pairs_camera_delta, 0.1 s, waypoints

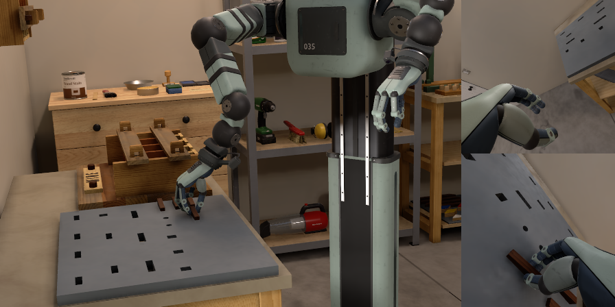R -92 135 1651, 5 97 23, -97 10 -21, 8, tips 13 29 104, 20 49 105, 5 49 105, -9 34 55. L 319 -59 1359, 5 97 23, 74 -19 65, 35, tips 13 -16 104, 20 -63 105, 5 -63 105, -8 -34 55. Base. Camera 540, -5 -97 -23

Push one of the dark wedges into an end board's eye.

R: position x=-1 y=-11 z=-2 rotation rx=-0.3 ry=-0.8 rz=+0.4 grip=-8 thumb thumb_x=+2 thumb_y=+18 thumb_z=-6 index index_x=-2 index_y=-10 index_z=-4 middle middle_x=-1 middle_y=-8 middle_z=-4 ring ring_x=+0 ring_y=+0 ring_z=-3 | L: position x=+0 y=+0 z=+0 rotation rx=-0.1 ry=+0.3 rz=+0.0 grip=-1 thumb thumb_x=-1 thumb_y=-1 thumb_z=+0 index index_x=+0 index_y=+0 index_z=+0 middle middle_x=+0 middle_y=+1 middle_z=+0 ring ring_x=+0 ring_y=+0 ring_z=-1 | base forward=+0 left=+0 turn_left=+0.0
